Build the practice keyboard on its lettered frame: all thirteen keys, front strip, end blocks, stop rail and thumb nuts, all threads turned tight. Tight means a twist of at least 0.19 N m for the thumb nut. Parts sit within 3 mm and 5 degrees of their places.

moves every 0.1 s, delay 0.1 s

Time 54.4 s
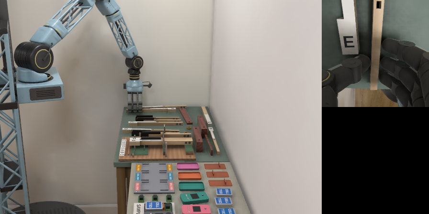C518 R464697836500600493508493401015t500480675i530518678m500519678r470518678e416527814

Rt500502501i500496500m500496500r500496500
Rt500504501i500495500m500495500r500494500
Ri500495500m500495500
R500500499t500501500i500495500m500495500r500494500
Rt500502499i500499499m500499499r500498499
Rt500513494i500494497m500494497r500493497
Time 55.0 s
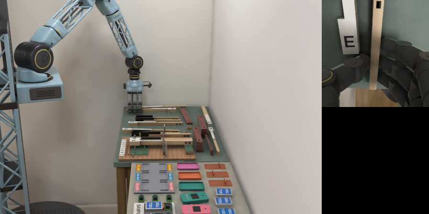C518 R464696836500600493508493401010t500481677i530514679m500514679r470513679e416526813

Rt500524489i500489495m500489495r500489495
Rt500531484i500485494m500485494r500484493
Rt500529485i500485494
Ri500484493m500485494
Rr500484493
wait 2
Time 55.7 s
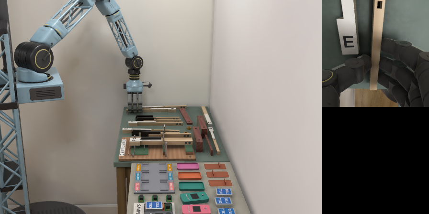C518 R464697836500600493508493401006t500484675i530514678m500513678r470513678e416527814

R500494500
R500488499
R501478498500499500500
R502472495500497500500
R506468486500491500500
R510470475500485500500
